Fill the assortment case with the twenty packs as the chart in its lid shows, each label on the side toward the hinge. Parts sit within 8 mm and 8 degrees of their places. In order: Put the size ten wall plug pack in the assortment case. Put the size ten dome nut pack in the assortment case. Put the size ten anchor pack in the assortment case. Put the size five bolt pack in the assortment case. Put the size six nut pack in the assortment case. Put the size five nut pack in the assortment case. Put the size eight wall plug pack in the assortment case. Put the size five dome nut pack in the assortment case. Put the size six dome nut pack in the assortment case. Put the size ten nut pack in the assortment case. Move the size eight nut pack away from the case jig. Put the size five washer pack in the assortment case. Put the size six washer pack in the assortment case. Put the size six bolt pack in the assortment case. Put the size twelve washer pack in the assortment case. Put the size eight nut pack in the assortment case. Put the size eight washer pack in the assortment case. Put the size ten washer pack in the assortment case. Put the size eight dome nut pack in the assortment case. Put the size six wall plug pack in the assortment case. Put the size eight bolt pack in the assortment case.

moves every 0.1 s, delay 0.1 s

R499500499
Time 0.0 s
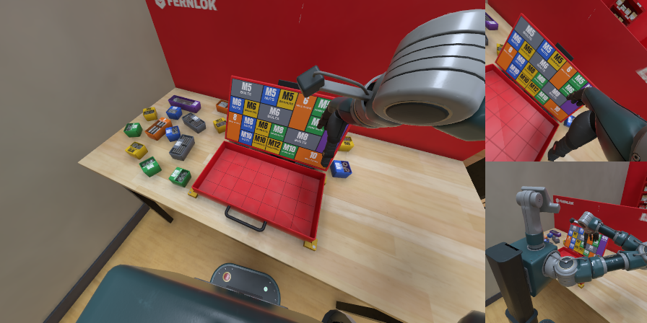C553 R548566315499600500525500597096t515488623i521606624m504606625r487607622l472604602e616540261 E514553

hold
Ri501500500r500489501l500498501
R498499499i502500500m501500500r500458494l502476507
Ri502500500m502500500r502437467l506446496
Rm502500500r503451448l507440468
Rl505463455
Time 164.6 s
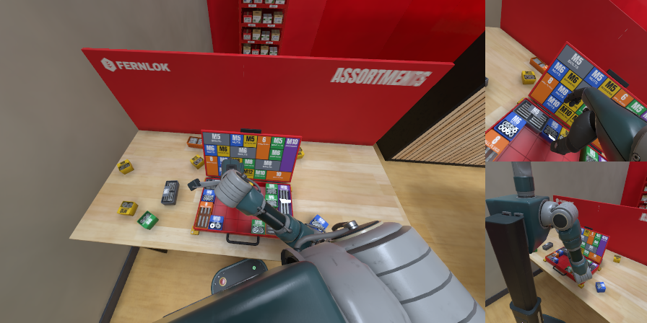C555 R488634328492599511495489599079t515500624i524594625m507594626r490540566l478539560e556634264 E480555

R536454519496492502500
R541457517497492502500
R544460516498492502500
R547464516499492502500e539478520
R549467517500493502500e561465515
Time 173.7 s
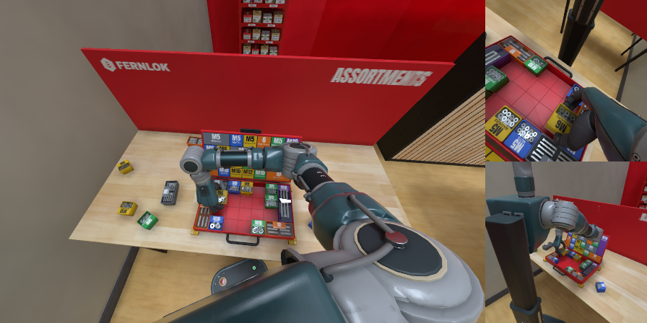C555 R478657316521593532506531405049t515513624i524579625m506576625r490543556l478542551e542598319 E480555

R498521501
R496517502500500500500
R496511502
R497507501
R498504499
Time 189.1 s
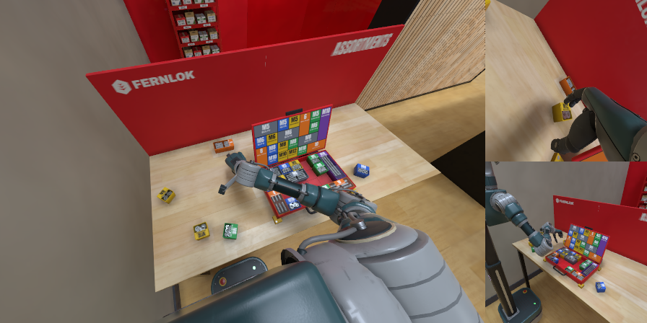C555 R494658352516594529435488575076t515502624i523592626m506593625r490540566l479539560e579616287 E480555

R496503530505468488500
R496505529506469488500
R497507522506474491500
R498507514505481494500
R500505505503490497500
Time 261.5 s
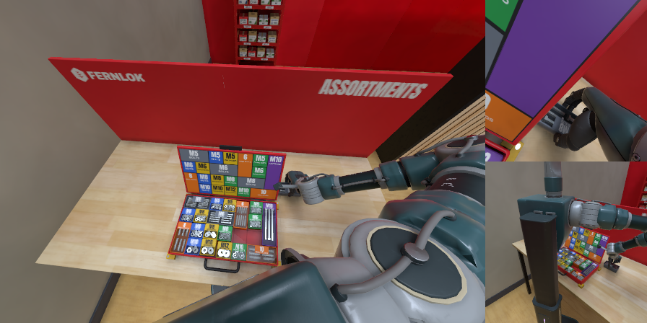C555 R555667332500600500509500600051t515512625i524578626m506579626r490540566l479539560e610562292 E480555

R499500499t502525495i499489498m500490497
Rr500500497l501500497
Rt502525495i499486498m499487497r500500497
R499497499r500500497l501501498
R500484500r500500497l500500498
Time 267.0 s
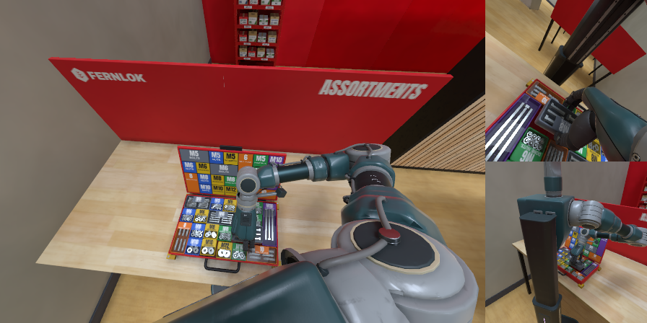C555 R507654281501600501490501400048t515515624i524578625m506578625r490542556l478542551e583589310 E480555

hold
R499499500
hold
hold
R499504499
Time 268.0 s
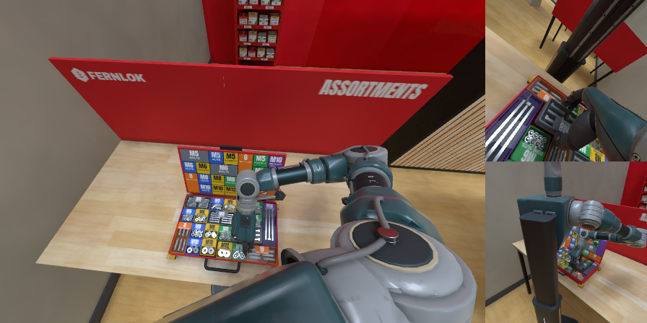C555 R507658281501600501490501400048t515515624i524578625m506578625r490542556l478542551e582591310 E480555

hold
hold
R499502499
R499506499
R499508499
R500508499
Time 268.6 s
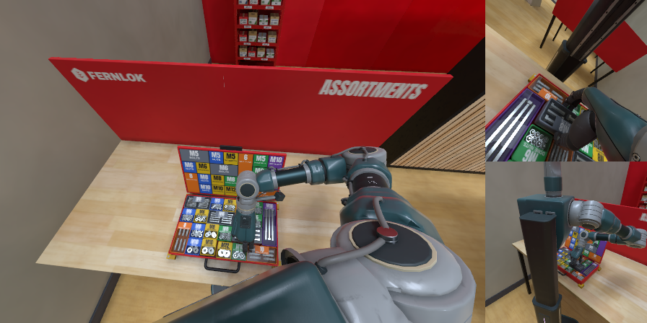C555 R507660281501600501490501400048t515515624i524578625m506578625r490542556l478542551e582591310 E480555

R500506499
R499503498
hold
hold
hold
R500499499t501513498i499493499m500494499
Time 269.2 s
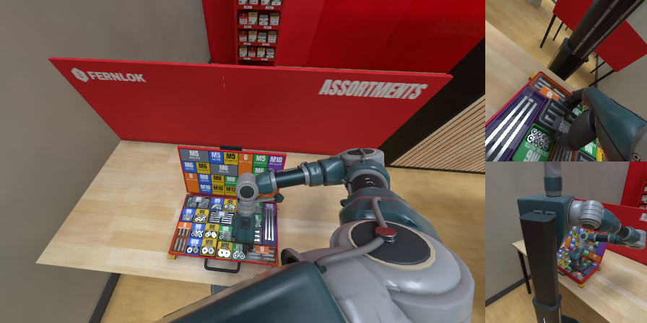C555 R507663281501600501490501400048t515515624i524578625m506578625r490542556l478542551e581593309 E480555

Rt499500500i500499500m500499500
R499498499t500499500i500501500m500501500
R499497499t500499500i500502500m500502500
R499496499t500499500i500502500m500502500
R499494500t500495500i500506500m500506500r500500503l500498503e500495503
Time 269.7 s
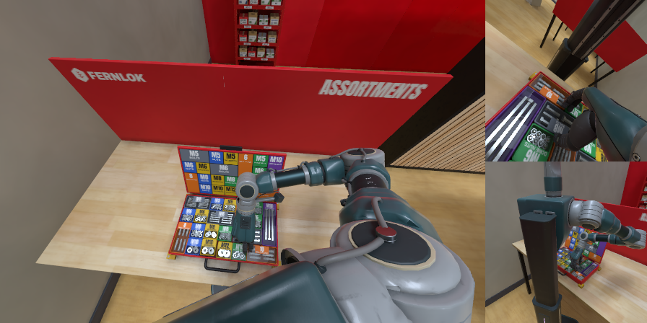C555 R507662281501600501490501400052t515513624i524579625m506580625r490542556l478542551e582593309 E480555

R494484503t500490500i500511500m500511500r500499504l500499503e497492507
R487473508500501499500t500491500i500510500m500510500r500497504l501498506
R478465515500508499500r500499505l501499503
R471462519500516500500
R469462520500524500500r500501503l500500502
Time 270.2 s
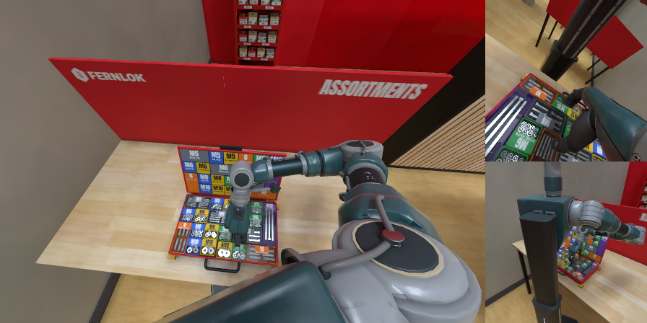C555 R500650286502600501482501402074t515502624i524591625m507591626r490540562l479540556e579589313 E480555

R472465519500530500500r500500502
R478472515500527500500r500500502
R484480510500520501500l500500502
R490489505500511501500r500500501
hold
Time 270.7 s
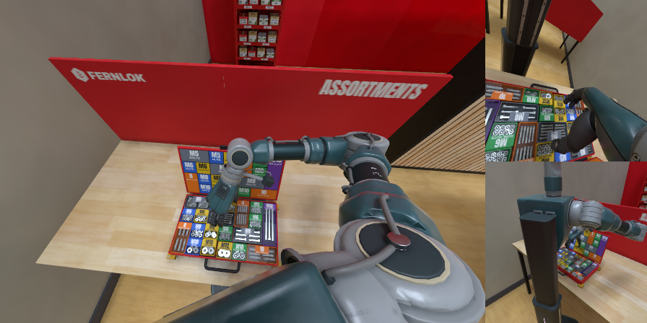C555 R488634295501600500442500418074t515502624i524591625m507591625r490541565l478539559e579584316 E480555

Rl501500501
hold
hold
hold
hold
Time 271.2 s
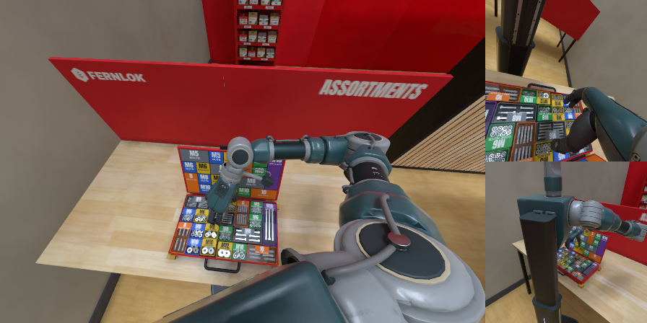C555 R487634295501600500441500419074t515502624i524591625m507591625r490541566l479539560e579584316 E480555

hold
hold
hold
hold
hold
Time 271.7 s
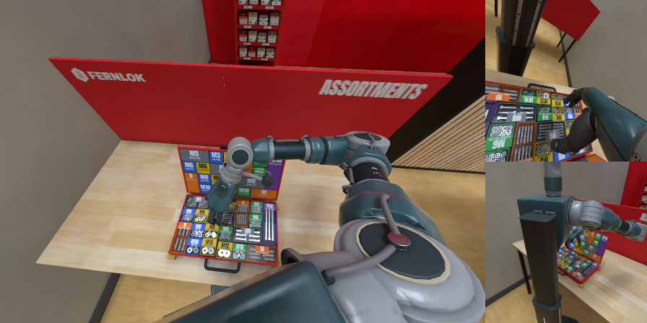C555 R487634295501600500442500419074t515502624i524591625m507591625r490541566l479539560e579584316 E480555

done
